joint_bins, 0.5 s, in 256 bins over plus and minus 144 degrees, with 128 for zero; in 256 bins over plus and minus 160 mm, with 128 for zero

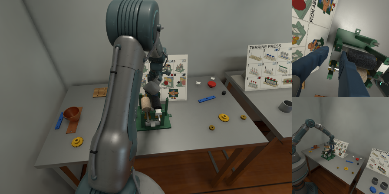R joints 20 36 95 2 49 -111, 579 -189 133, 0 3 -100, -100 0 0, 34. Torso joints 192. Base. Camera -79 -86 713, 74 -6 -67, -10 -100 -2

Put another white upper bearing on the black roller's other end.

127 126 126 128 132 129 96 128 128 128 128
